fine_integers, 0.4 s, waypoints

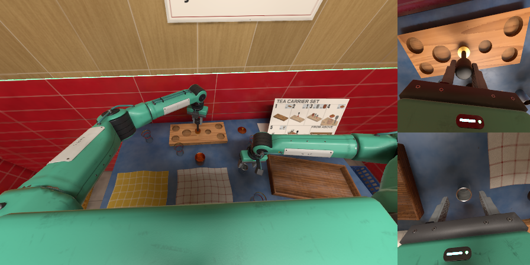R 401 -265 97, 0 1 -100, 0 100 1, 66. L 675 -21 138, 1 0 -100, -33 -94 0, 33. Base. Camera 130 -5 749, 60 -3 -80, -4 -100 0
40073,-26492,9675,-6,-31402,-131,6603,67517,-2074,13784,30962,-5281,90,3271,0,0,0

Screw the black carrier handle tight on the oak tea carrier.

40092,-26522,9649,-7,-31400,-131,6603,67537,-2273,13775,30946,-5418,72,4571,4,3,4
